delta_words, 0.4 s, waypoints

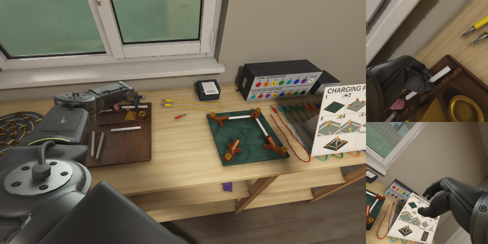R 488 259 156, 8 76 64, 10 -64 76, 28, tips 13 19 105, 20 59 105, 5 60 105, -8 34 55, -18 33 50. L -260 611 673, 0 100 0, 10 0 -99, 9, tips 12 -28 104, 20 -49 106, 6 -49 105, -8 -34 56, -18 -33 50. Base. Head 32 48. Camera 630, 0 74 67, 100 0 0

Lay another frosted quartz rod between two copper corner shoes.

R right 0t500500500i500499500r500500499l500500500 L up 6 near 1 tipaway 0 close 9t501492498i499505498m499503498r500500497l501499497
